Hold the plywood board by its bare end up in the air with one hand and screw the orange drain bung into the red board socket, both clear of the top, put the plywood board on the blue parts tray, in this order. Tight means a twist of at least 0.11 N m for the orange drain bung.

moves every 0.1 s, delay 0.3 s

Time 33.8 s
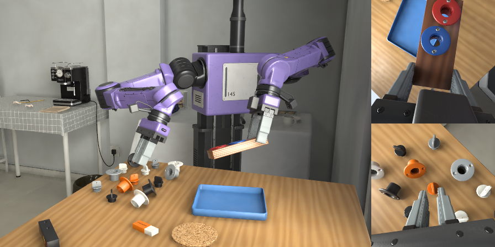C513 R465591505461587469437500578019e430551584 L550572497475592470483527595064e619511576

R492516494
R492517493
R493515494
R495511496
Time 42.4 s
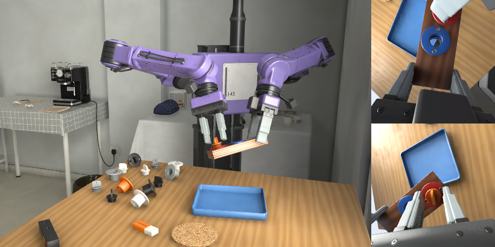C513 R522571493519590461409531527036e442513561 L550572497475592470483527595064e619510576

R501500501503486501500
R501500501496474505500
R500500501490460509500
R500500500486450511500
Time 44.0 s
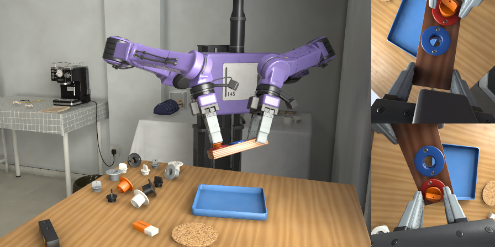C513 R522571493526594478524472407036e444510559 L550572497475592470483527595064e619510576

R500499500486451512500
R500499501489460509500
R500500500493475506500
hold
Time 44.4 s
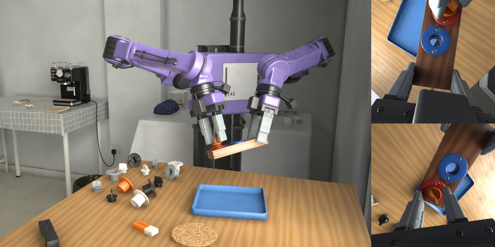C513 R522571493526594478581466452036e444510559 L550572497475592470483527595064e619510576

hold
hold
R500500500500500500464
hold
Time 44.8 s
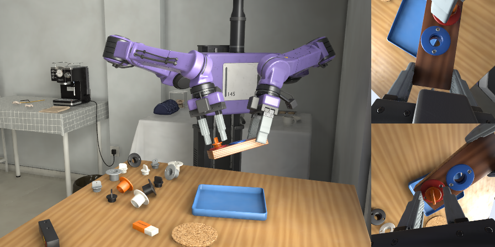C513 R522571493526594478591468473036e444509559 L550572497475592470483527595064e619510576

hold
R500499501
R500499501501502499500
R500499501504513497500 L501499501
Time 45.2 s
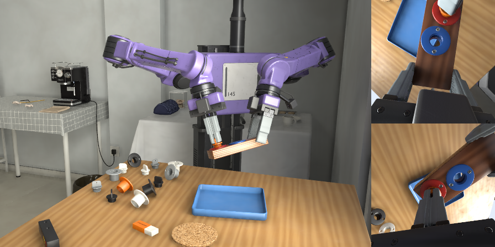C513 R522571493526594478591468473003e444509559 L550572497475592470483527595064e619510576

R500500500507526494500 L501500501499499500500
R500500500511541491500 L500500502499498501500
R500500500514551488500
R500499501516557487500 L500500503499498501500
R500499500517559486500 L500500503499498501500
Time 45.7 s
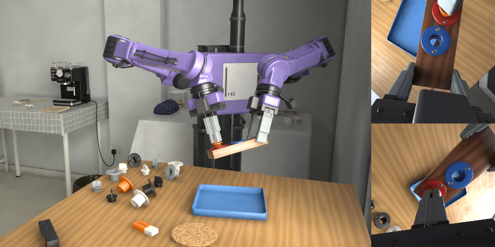C513 R522571493526594478582466454003e444510559 L550572497475592469483527595064e619510576

R500500500517559486500 L500500503499497501500
R500500500517559486500 L500500503
R500500500516559487500 L500500502500498500500
R500500500516559487500 L500500503500498500500
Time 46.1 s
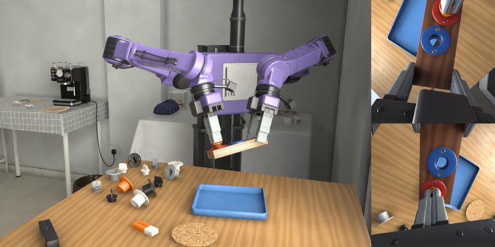C513 R522571493526594478526471408003e444510559 L550573498475591467480528594064e620509577

R500500500516559487500 L500500503499498501500
R500499501517560487500 L500500503499498501500
R500499500517560487500 L500500503499498501500
R500500500517560487500 L500500503499498500500
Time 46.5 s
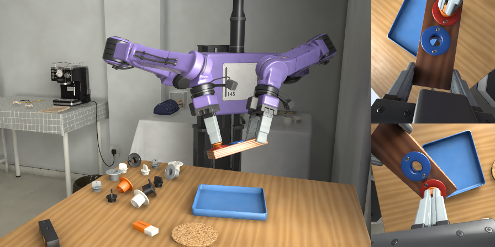C513 R522571493526594478453493412003e444511559 L550573498476591466477528593064e620507577

R500500500516559487500 L500500503499498500500
R500500500516559487500 L500500503499498500500
R500499500517559487500 L500499503499498500500
R500500500517559487500 L500500503499498500500
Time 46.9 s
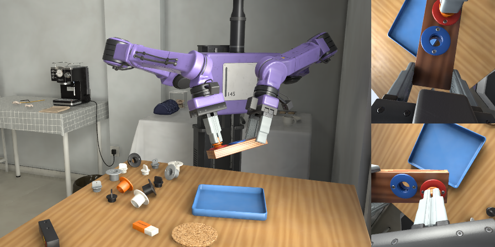C513 R522571493526594478407519469003e443512559 L550573499476590464473529592064e620506578

R499500500517559487500 L500500503499498500500
R499500500517560487500 L500500503499498500500
R499500500517560487500 L500500503499498500500e501499500
R499500500517560487500 L500500503499498500500
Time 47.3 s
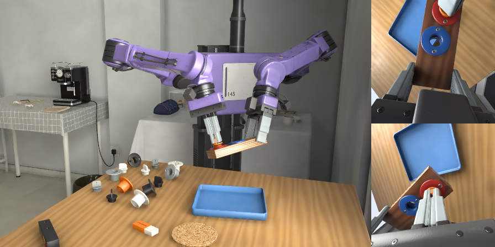C513 R523571493527594478416534543003e443512559 L550573500476590463470530591064e620505578

R500500500517559487500 L500500502499498501500
R500500500517559487500 L500500502
R499500500517559487500 L500500503499498500500
R499500500517558487500 L500500503499498500500
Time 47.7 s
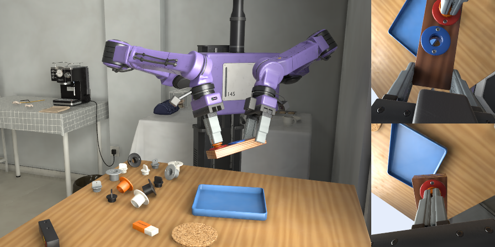C513 R522572493526594478475529592003e443513559 L549574501477589461468530590064e621504579

R499500500515551488500 L500499502499498500500
R500499500512541491500 L500499502
R500500500507526495500 L501499501499499500500
R500500500504512498500
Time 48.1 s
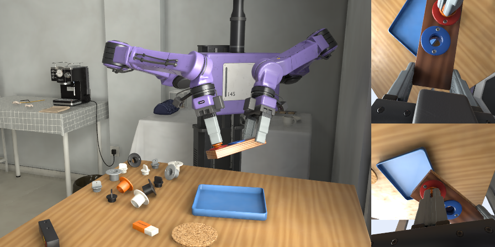C513 R522572493526594478547507588003e443514559 L549574502477589460465530589064e620503579

L501500501500500500500
hold
hold
R499499500500499500533 L501499500
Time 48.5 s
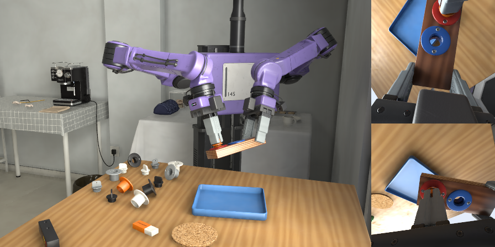C513 R523572493526594478572497570003e443514558 L549574502478589460464531588064e620503579

hold
hold
R501500501
R501500501499498501500
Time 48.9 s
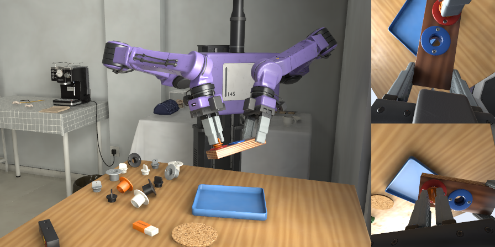C513 R522572493526594478572496570036e443514558 L549574502478589460464531588064e620503579

R501500501496487503500 L500499499500501500500
R500500501492474506500 L500499498500502500500
R500500500488458510500 L501498497501504500500
R500500500485447512500 L501498496501505500500
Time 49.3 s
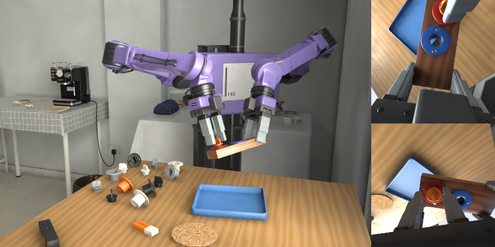C513 R522572493526594478568498573036e443514558 L549574502478589460464531588064e620503579

R500499500483441514500 L502498496501505499500
R500499500483439514500 L502498496501505499500
R500499500483439514500 L501497496501504499500
R500500500483439514500 L501498496501505499500
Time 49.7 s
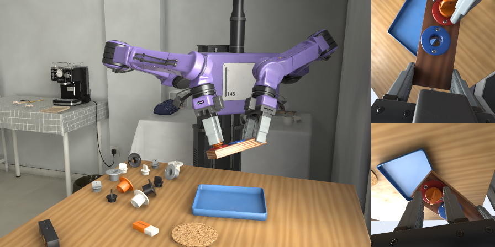C513 R522572493526594478514519597036e443513559 L550574500477590463470530591064e621505578

R500500501482439514500 L501498495501505499500
R500500501482439514500 L501498495501505500500
R500500501482439514500 L501498495501505500500
R500500500483439514500 L501498495501505499500
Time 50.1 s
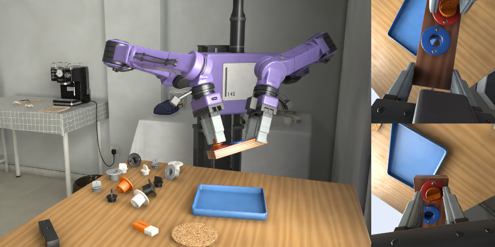C513 R522572493526594478441533573036e443512559 L550573499476591466476529593064e620507577

R501500500483438514500 L501497495501505499500
R500499500483438514500 L501498496501505499500
R500499500482438514500 L501498496501505499500
R500499500482439514500 L501498496501505499500
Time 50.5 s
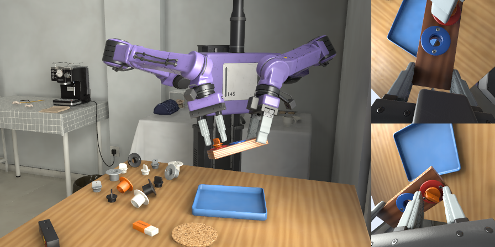C513 R522572493526594478404527503036e444512559 L550572497475592469482527595064e619510576

R500500501482439514500 L500498495501505499500
R500500501483439514500 L500498495501505500500
R500500500483439514500 L500498495501505500500
R500500500483439514500 L501498495501505499500
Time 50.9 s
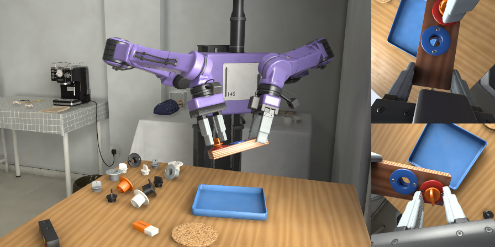C513 R522572493526594478428504431036e444511559 L550572495475593472489526596064e617512576

R501500500483439514500 L500498495501505499500
R500500501483439514500 L500498495501505499500
R500499500483438514500 L499498495501505499500
R500499501483438514500 L500498495501504499500
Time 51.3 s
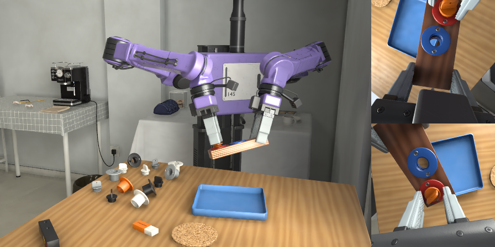C513 R522572493526594478497478403036e444510559 L551572493474593475496524597064e614515575

R500499500482438514500 L500498495501504499500
R500500500482439514500 L501498495501505499500
R500500500483439514500 L500498495502505499500
R500500501483440514500 L499498495501505499500
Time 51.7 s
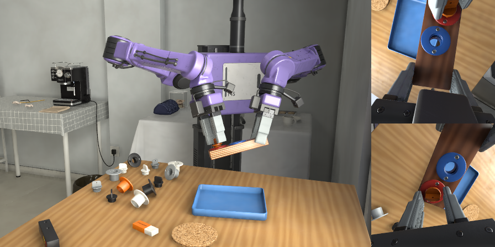C513 R522572493526594478569466436036e444510559 L550571491474594478502523597064e610517574

R500500500485447512500 L499499497501504500500
R500500501488457510500 L500499498
R501499500493474506500
R501499501 L500499500500500500500
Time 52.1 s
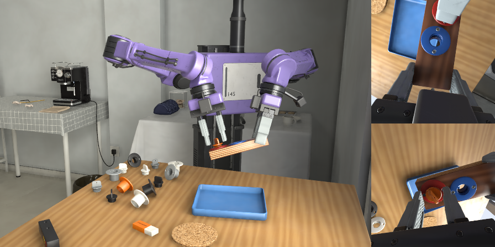C513 R522572493526594478597475506036e444509559 L550571490474595482508521597064e603520574

hold
hold
hold
R500500500500500500464
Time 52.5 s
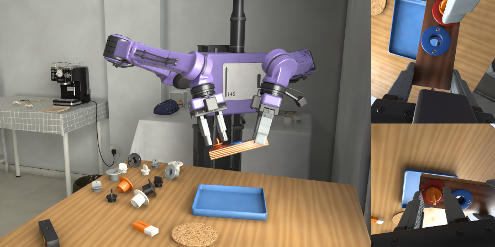C513 R522572493526594478594481530036e444509559 L550571490474595482509521597064e602521574

hold
hold
hold
R500499500500502500500
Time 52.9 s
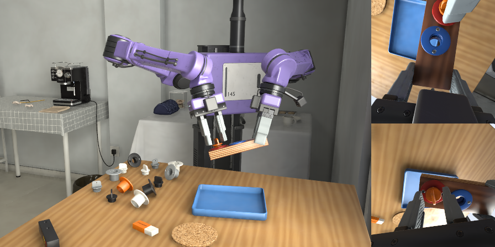C513 R522572493526594478594481530004e444509559 L550571490475595482509521597064e602521574

R500499500503513497500 L501499501
R500499501507527494500 L501500502500498501500
R500500501512542490500 L501500504499497501500
R500500500515553488500 L501500505499495501500
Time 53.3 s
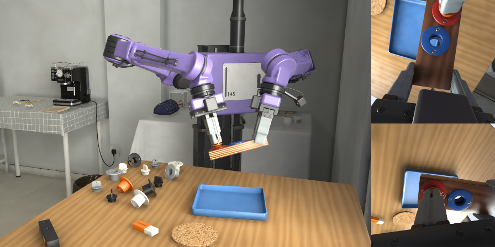C513 R522572493526594478595480525003e444509559 L550571490474595482509521597064e602521574

R500500500516559487500 L501500506499495501500
R500500500517561486500 L501500506499495502500
R500500501517561486500 L501501506499495502500
R500500500517561486500 L501500506499495501500
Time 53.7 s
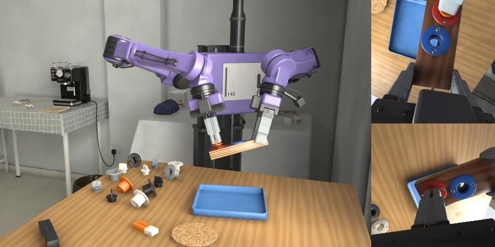C513 R522572493526594478588468464003e444509559 L550571491474594479504522597064e608518574

R500499500517562487500 L501500506499495501500
R500499500517562487500 L500500505499495501500
R500500500517562487500 L500500506499495501500e510496501
R500500500517562487500 L500501506499495501500
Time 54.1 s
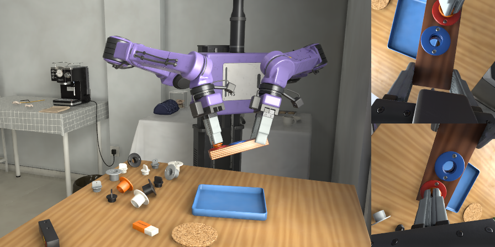C513 R522572493527594479531471409003e444510559 L550571493474594476497524597064e613515575

R500500500517562487500 L500501506499495501500
R500500500517561487500 L500500506499495501500
R500500501517561487500 L500500506499495500500
R500500501517562487500 L500500506498495500500
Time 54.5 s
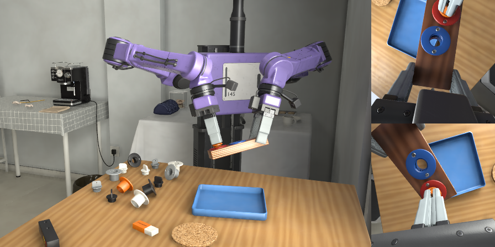C513 R522572493527594478454493411003e444511559 L550572495474593473490525596064e617514575

R500500500518562487500 L500501505498496500500
R500500500518562487500 L500501505498495501500
R500500500518561487500 L500501505498495501500
R500500500518561487500 L500501505498495500500
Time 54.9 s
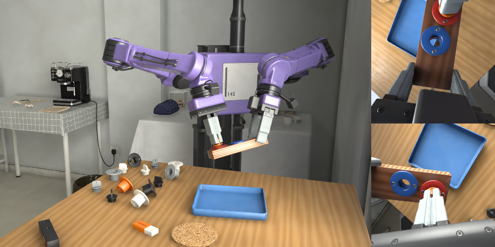C513 R523572493527594478407519469003e443512559 L550572497475592470484527595064e619511576

R500500501518561486500 L499501505498496500500
R500500501518562486500 L499500505498496500500
R500499501518562486500 L499501505498496501500
R500499500518561486500 L499501505498495501500
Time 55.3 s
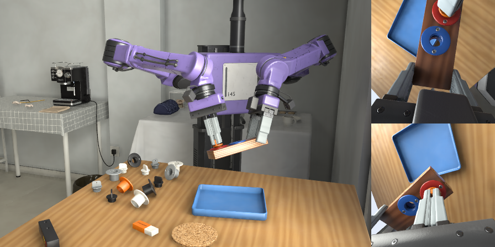C513 R523572493526594478418534546003e444512558 L550573498476591467477528593064e620508577

R500499500518561486500 L499501506498495501500
R500500500518561486500 L499501506498495501500
R500500501517562486500 L499501506499495501500
R500500500517560487500 L499501505499496501500
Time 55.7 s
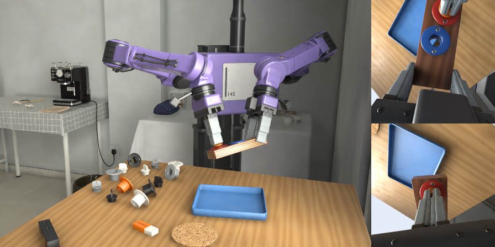C513 R523572493526594478481527594003e443513558 L550573500477590463471530591064e620505578

R500500500515553488500 L499501504499496501500
R500499500512543490500 L499501503499497501500
R500499500507526494500
hold
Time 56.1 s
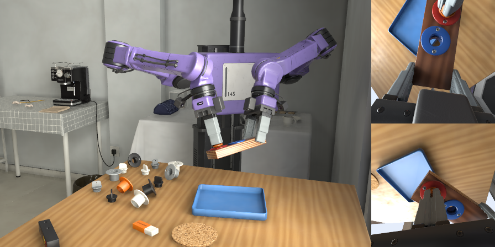C513 R523572493526594478553505584003e443514558 L549574502478589460465531588064e620503579

R500499500501503499500
hold
hold
R500500500500500500533
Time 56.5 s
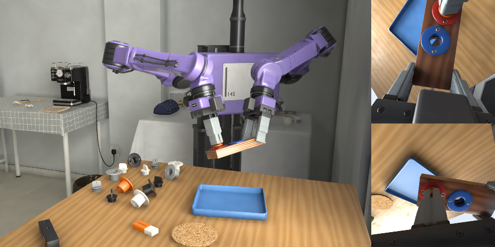C513 R523572493526594478571497570003e443514558 L549574502478589459463531588064e620502579

hold
R500500501 L500499501
hold
R500499501499498500500
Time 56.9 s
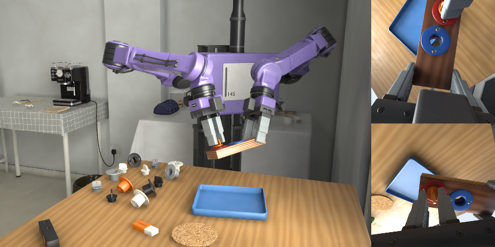C513 R522572493526594478572497570036e443514558 L549574502478589460464531588064e620502579

R500499500496487503500 L500498499
R500500500493473506500 L501498498500502500500
R500500500488458510500 L501498497501503500500
R500500500485447512500 L502498496501504500500
R501499501483441514500 L502498496501505499500
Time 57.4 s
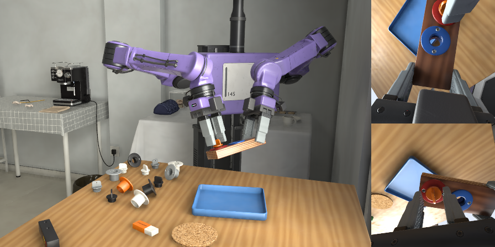C513 R522572493526594478565500576036e443514558 L549574502478589460464531588064e620502579

R500499501483439514500 L502498496501505499500
R500500501483439514500 L501498496501505499500
R500500500483439514500 L501497495501505500500
R500500500482439514500 L501497495501505499500
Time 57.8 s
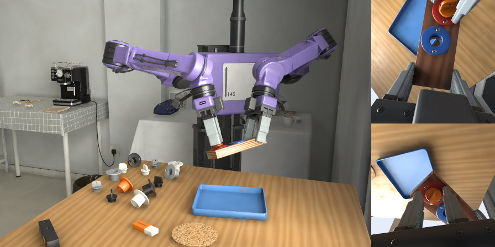C513 R523572493526594478505521598036e443513558 L549574501477590463469530590064e620505578

R500499500482438514500 L501498495501505499500
R500500501482438514500 L501498495501505499500
R500500500483439514500 L501498495501505500500
R501500500483439514500 L501498496501505500500
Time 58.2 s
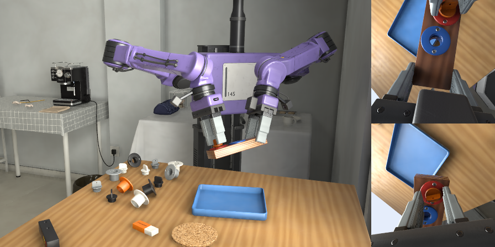C513 R522572493526594478433534566036e444512558 L550573499476591466475528593064e620507577

R501499500483439514500 L502498495501505499500
R501499500482438514500 L501498496501505499500
R500500501482439514500 L500498496501505499500
R499500501483439514500 L500498495501505499500
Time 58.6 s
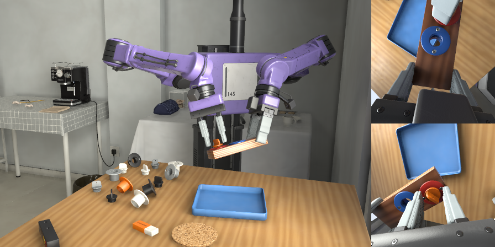C513 R522572493526594478403525493036e444511558 L550573497475592469482527595064e619510576

R500500501483439514500 L501498495501505499500
R500499500483438514500 L501498495501505499500
R500500500483438514500 L500498496501505499500
R500499500483439514500 L500498495501505499500
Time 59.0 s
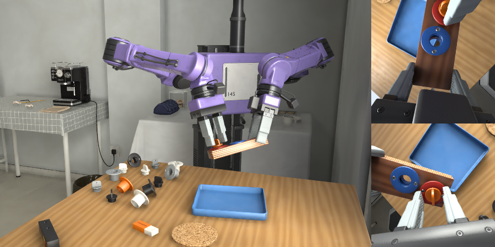C513 R522572493526594478435500424036e444511559 L550572495475593472489526596064e617512575

R500500500483439514500 L500498495501505499500
R500500500483439514500 L500498495501505500500
R500500500483438514500 L500498495501505499500
R500499500483438514500 L500498495501505499500
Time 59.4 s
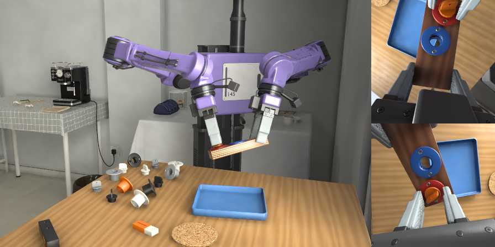C513 R522572493526594478507475403036e444510559 L551572493475593475495524597064e613515575

R501499501482439514500 L499498495501505499500
R500499501482439514500 L500498495501505499500
R500500501483440513500 L500498495501504499500
R500500500486447512500 L500498496501504500500
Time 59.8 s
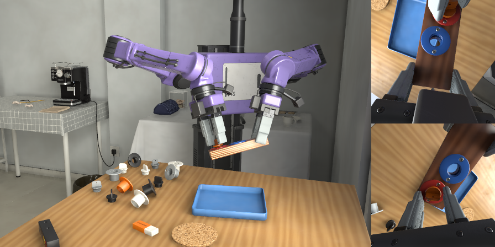C513 R522572493526594478575466443036e444509559 L550571492474594479502523597064e609518574

R500500500488458510500 L500499497501503500500
R500500500493474506500 L499499498
R500500501497488503500
hold
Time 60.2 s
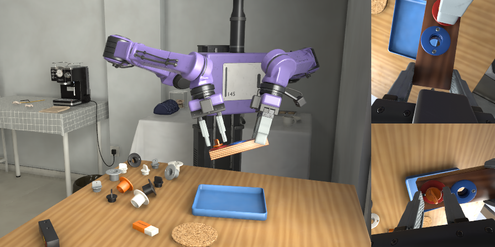C513 R522572493526594478596476513036e444509559 L550571490474595482508521597064e603520574

L501499500500500500500
hold
R501499500
R501499500500500500464
